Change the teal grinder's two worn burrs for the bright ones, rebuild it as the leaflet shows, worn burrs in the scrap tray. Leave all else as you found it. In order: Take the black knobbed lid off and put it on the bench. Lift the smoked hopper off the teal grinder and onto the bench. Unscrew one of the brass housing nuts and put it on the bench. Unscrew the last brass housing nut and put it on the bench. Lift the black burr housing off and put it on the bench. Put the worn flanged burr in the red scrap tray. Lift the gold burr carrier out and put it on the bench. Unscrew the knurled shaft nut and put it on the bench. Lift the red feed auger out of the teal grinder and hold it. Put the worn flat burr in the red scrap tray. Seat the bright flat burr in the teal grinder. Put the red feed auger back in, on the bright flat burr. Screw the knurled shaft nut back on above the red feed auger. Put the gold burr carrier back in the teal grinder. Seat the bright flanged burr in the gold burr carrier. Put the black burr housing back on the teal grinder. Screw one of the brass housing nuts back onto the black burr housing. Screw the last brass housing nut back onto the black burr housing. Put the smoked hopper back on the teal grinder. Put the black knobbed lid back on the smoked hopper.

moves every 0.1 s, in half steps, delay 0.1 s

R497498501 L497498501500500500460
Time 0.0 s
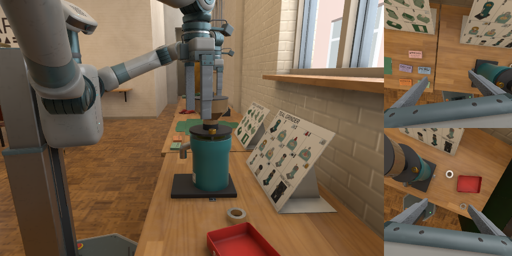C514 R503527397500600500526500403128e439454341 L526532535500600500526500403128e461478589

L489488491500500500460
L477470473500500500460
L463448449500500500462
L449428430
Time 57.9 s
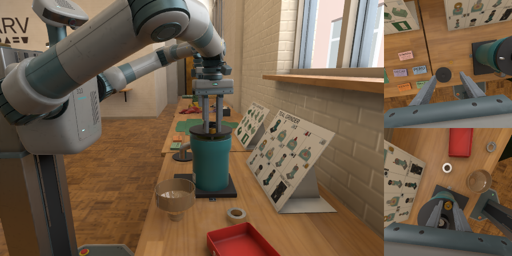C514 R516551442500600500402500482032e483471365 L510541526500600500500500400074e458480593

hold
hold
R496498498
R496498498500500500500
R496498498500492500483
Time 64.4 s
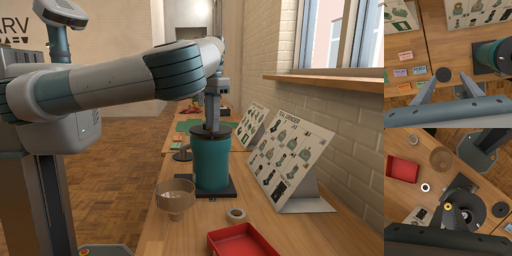C514 R516550442500600500445500583024e491499363 L510541526500600500500500400074e458480593

R498498499500392500500
R498498499500436500500
hold
hold
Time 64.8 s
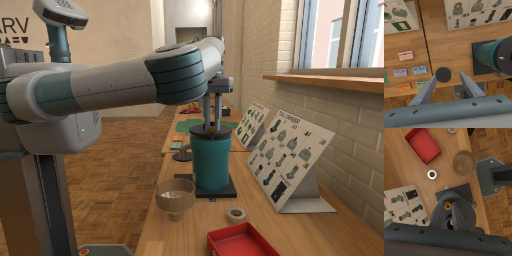C514 R516550442500600500409500541024e492501363 L510541526500600500500500400074e458480593

hold
hold
R498480499 L501498472
R502462496 L504498441
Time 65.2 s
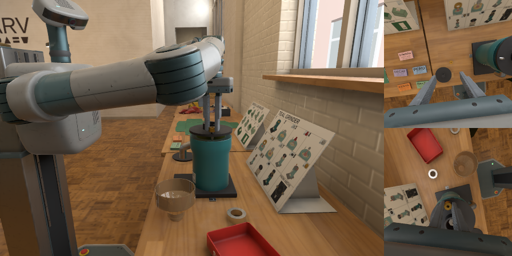C514 R516550442500600500408500539024e492502363 L510541526500600500500500400074e458480593

R518444477500506500500 L507498403
R538442453500516500500e483454478 L509498378e567476415
R562454422500530500500e475450461 L511498363e570472402
R579468401500542500500e473462451 L511498357e570470393
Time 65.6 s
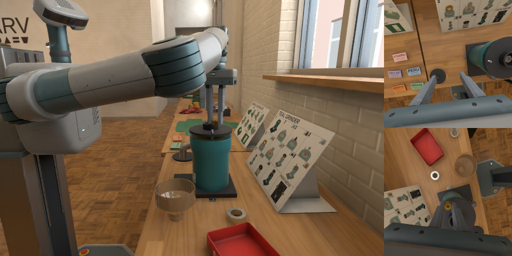C514 R520543439500600500410500543024e491498362 L511541512500600500501500400074e464478585

R590482391501548498500e477480453 L513498353
R594496388501550498500 L512498355
R590522393499550497500 L511498352
R581552402499548497500 L510498354
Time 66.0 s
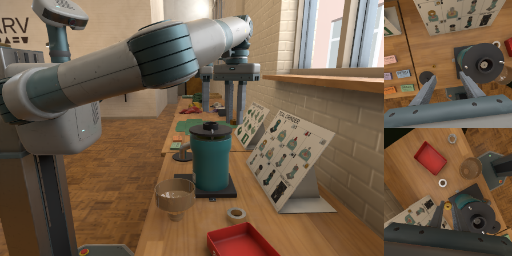C514 R534540422499600500423499564024e487493355 L513541490500600501501501400074e475473568

R565586419499548497500 L511500357e552492374
R551612437499548497500 L511504363e544496377
R537628455499556497500 L509512382e535500393
R525638467500564500500 L506518409
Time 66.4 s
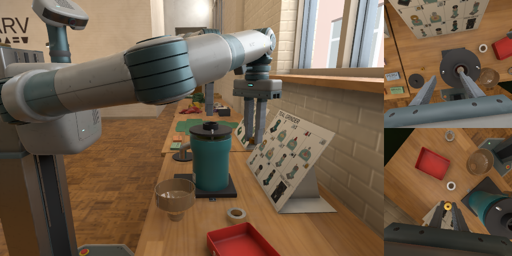C514 R544553410500600500443500582024e486499350 L516541468499600501501501400074e483471548

R518642479500568500500 L502514444
R513646486500566500500e502574494
R507648490499562497500e502584496 L499502491e504504491
R503646493499558497500 Le503506499
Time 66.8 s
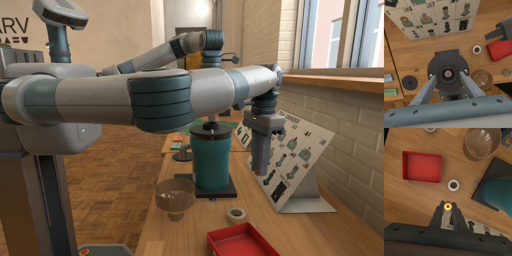C514 R548576406499600500475500597024e486511347 L516543458500600501501501400074e486471538

R502644496501554498500
R501638498501550498500
R497618501501542498500 L497498501
R497592501500532500500
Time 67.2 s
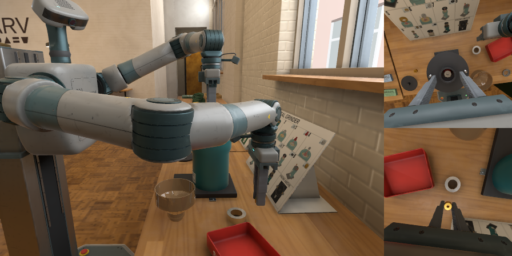C514 R548599405500600500504500600024e486524347 L516543458500600500500500400074e486471538

R497556501
R497528501500510500500
hold
hold
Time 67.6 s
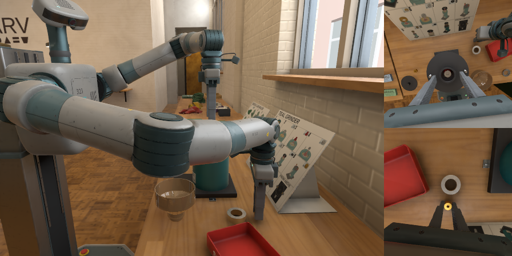C514 R548608405500600500515500599024e485530348 L516543458500600500500500400074e486471538

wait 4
R498496504 L498498504
hold
hold
L497498503
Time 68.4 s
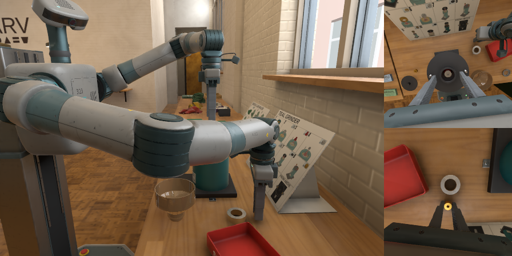C514 R548608405500600500515500599024e485531348 L516543458500600500500500400074e486471538

hold
R497496501
hold
R497498501 L497502501
R497510501 L497516501
R497522501 L497534501
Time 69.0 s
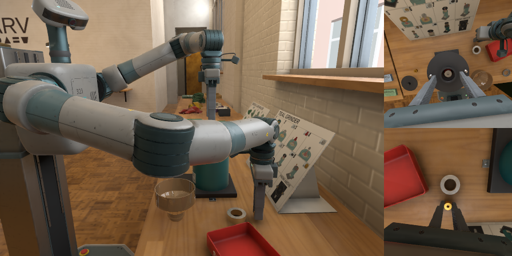C514 R548608405500600500515500599024e485531348 L516543458500600500500500400074e486471538

R497524501 L497546501
R499516502500500500516 L497548503
R499504502 L497534503
R499496502 L497518501498500499474
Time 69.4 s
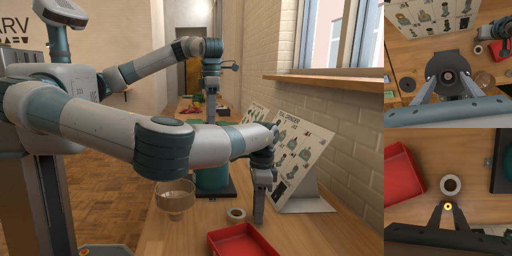C514 R548611405500600500515500599040e485532348 L516550458500600500500500400074e488475538

L497504501
R497490501500502500500 L497498501
R497468501498518499500
R497440501498538499500 L497496501
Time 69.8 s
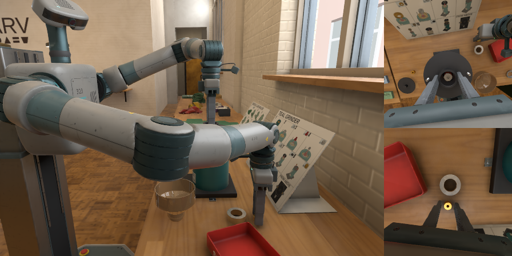C514 R548611405500600500516500599040e485532349 L516552458500600500500500400057e488476539

R497404501500562500500e505454498 L497494501
R497378503500582500500e505442498 L497490501
R496360505500596500500e503430497 L497476501
R492354508500606500500 L497462503
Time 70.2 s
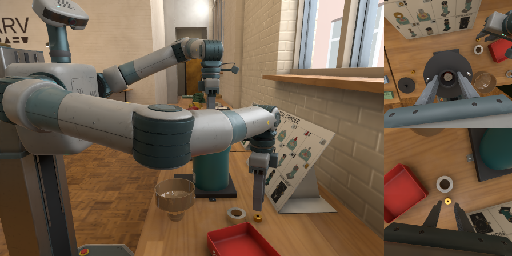C514 R548597406500600500547500588040e486527347 L516551458500600500501500400057e488476539

R490354513500614500500 L499448508
R488356517500620500500 L504440521
R486364522500622500500e507432518 L515446556e482482538
R482370527500624500500e508432523 L526456596e475490568
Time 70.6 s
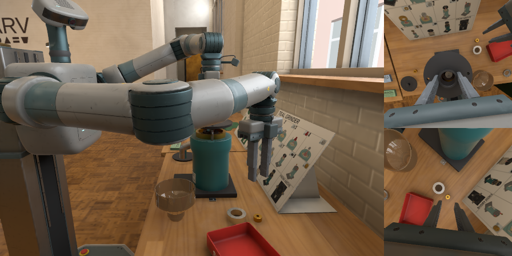C514 R547575407500600500589499546040e486516347 L517544460500600500500500400057e487473539

R477378534500618500500e510432528 L535472626500500500500
R472380545499612502500e509434534 L539484643
R464386559499604502500e511436541 L539492647
R452394575500602500523e509430545 L541496648
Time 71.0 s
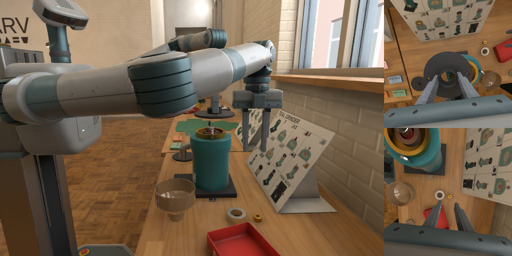C514 R544556413500600500599500485040e487505350 L522540478500600499500499400057e483472552

R441418592500600500500e509434550 L540498650
R432442608500600500500e512444558 L539504647
R426468616502600501500e516460564 L538520645
R424484622502600501500e518472569 L537540638
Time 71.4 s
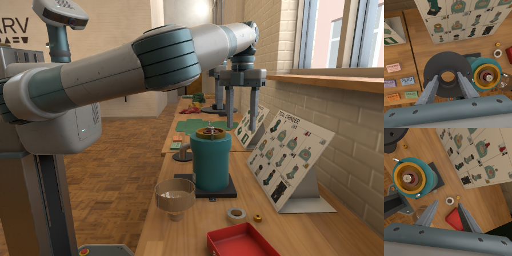C514 R535543427501600500577499436063e488494357 L529540501500600499500499400057e477476567

R421496623502600501500e518472575 L534568623
R423500624502600501500 L530592607
R425510618502596501500 L524614586
R431520605502588501500 L518628569
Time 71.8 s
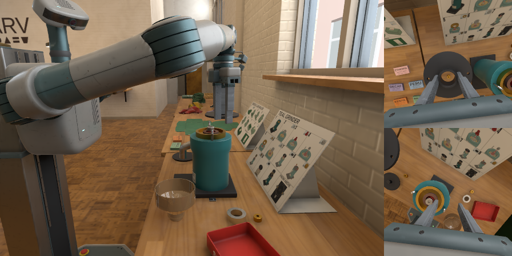C514 R524543446501600500533499406063e490489367 L535551520500600499500499400057e473483578

R447538577502562501500 L514638549
R467548547502536501500 L508644536e506570518
R482540521 L504646526
L504646517
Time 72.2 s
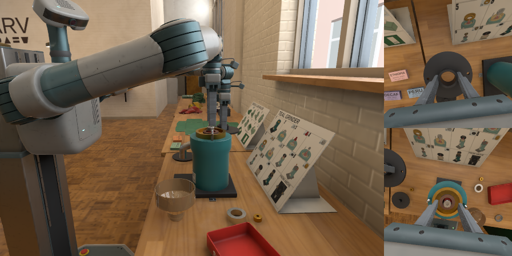C514 R517548459500600499501499400063e492488377 L537573529500600500500500400057e473495583

L500646511
L499642506
R498500499 L497620501
L498594499
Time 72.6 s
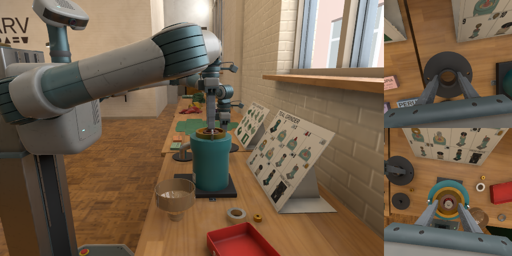C514 R516550459500600500500500400063e493490377 L538596531500600500500500400057e474506584

L497556497
hold
hold
hold
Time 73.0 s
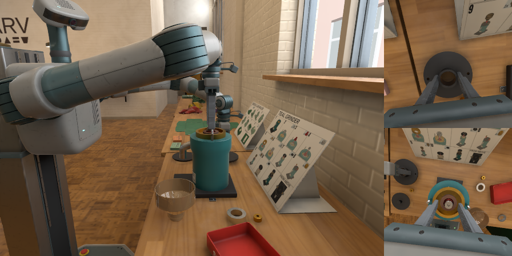C514 R516551459500600500500500400063e493490377 L538606531500600500500500400057e475512583

hold
hold
L498496499
R497498497 L499496497
R498498495
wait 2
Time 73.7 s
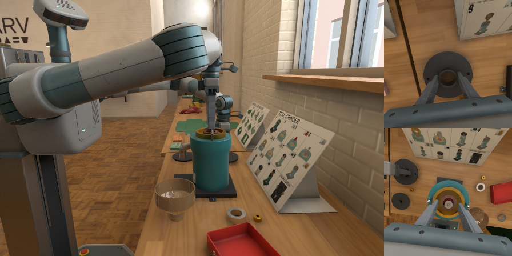C514 R516551459500600500500500400063e493490377 L538606530500600500500500400057e475513583

hold
hold
R496514498 L497508497e505504493
R496528498 L497518497e509504489
R497538497 L499518497e509506489
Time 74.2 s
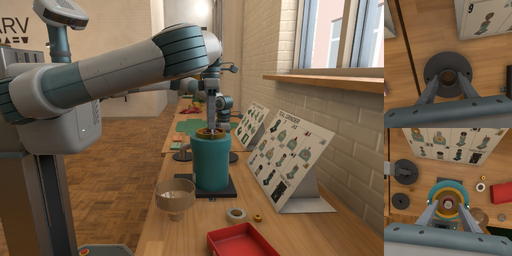C514 R516551459500600500500500400063e493490377 L538607530500600500500500400057e476513583

R497536497 L498512499500500500517e505504493
R497526497 L498502499e504508495
R496514498500500500486 L498496499
R498502499
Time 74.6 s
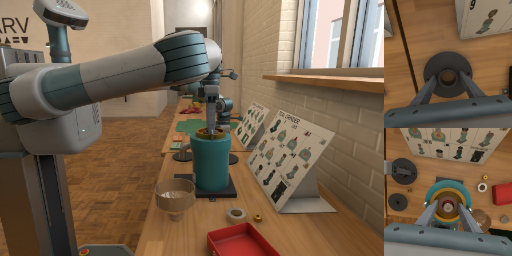C514 R516557459500600500500500400063e494493376 L538609530500600500500500400074e476513582

L498492499
L498468499500496500500
R499496497 L496436498501490498500
R499494497 L497398497501486498500
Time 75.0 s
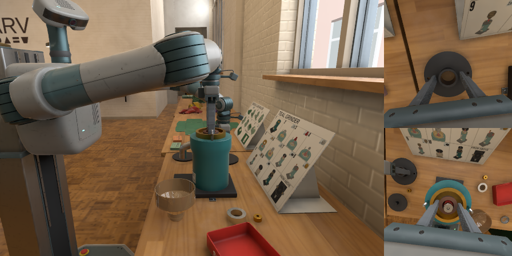C514 R516557459500600500500500400057e494494376 L538607530500600500501500400074e476513583

R497488497 L496372494500482500500
R496472498 L496356489500478500500e492430499
R497452497 L495350487500476500500e494426493
R499422491 L492348479502474501500e495424487
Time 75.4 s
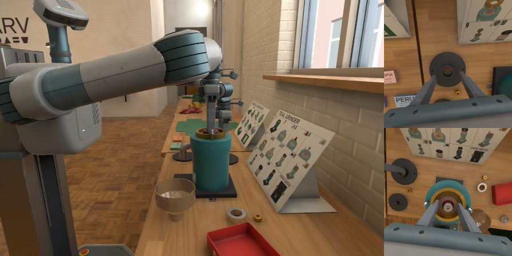C514 R516555459500600500500500400057e494493376 L538588530501600500511499401074e474505584

R501402477 L488350473501472503500e497426481
R509408439500504500500 L486352461499470502500e503430473
R514432397500510500500 L483356449499470502500e503428468
R520462367500514500500 L477366431500472500500e509430458
